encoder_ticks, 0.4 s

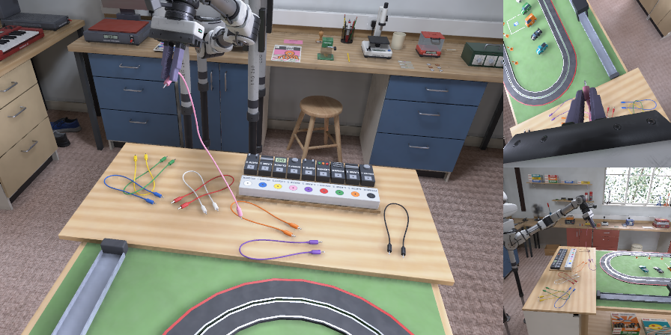R joints -39 112 65 54 90 93 -8, 917 84 528, 49 -10 -87, -20 -98 0, 12. Torso joints 676. Base. Camera 1734 402 890, -80 -12 -58, -16 99 2
1601,3326,2791,2662,3068,3105,1957,12,676,0,0,2048

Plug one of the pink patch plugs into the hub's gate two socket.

1623,3326,2790,2527,3054,3113,2131,0,676,0,0,2048
